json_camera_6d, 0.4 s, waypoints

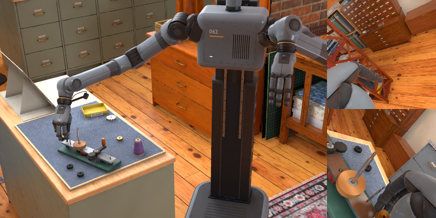R -429 118 2031, 3 89 46, -22 45 -87, 17, tips 12 31 122, 25 61 123, 6 67 125, -14 43 57. L 371 -50 1510, 4 89 45, 28 -44 85, 96, tips 17 13 122, 29 -106 123, 6 -107 125, -18 -107 121. Base. Camera 1094, -3 -89 -45
{"right": {"position": [-0.429, 0.118, 2.031], "rotation": [0.975, 0.070, -0.209, -0.218, 0.451, -0.865], "gripper": 0.017, "thumb": [0.012, 0.031, 0.122], "index": [0.025, 0.061, 0.123], "middle": [0.006, 0.067, 0.125], "ring": [-0.014, 0.043, 0.057]}, "left": {"position": [0.371, -0.050, 1.510], "rotation": [-0.959, -0.093, 0.268, 0.281, -0.445, 0.851], "gripper": 0.096, "thumb": [0.017, 0.013, 0.122], "index": [0.029, -0.106, 0.123], "middle": [0.006, -0.107, 0.125], "ring": [-0.018, -0.107, 0.121]}, "base": [0.000, 0.000, 0.000]}

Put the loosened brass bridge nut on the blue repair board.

{"right": {"position": [-0.429, 0.115, 2.029], "rotation": [0.975, 0.070, -0.210, -0.218, 0.451, -0.865], "gripper": 0.002, "thumb": [0.015, 0.046, 0.118], "index": [0.025, 0.057, 0.123], "middle": [0.006, 0.055, 0.121], "ring": [-0.013, 0.042, 0.057]}, "left": {"position": [0.371, -0.049, 1.510], "rotation": [-0.959, -0.093, 0.268, 0.281, -0.445, 0.850], "gripper": 0.096, "thumb": [0.017, 0.013, 0.122], "index": [0.029, -0.106, 0.123], "middle": [0.006, -0.107, 0.125], "ring": [-0.018, -0.107, 0.121]}, "base": [0.000, 0.000, 0.000]}
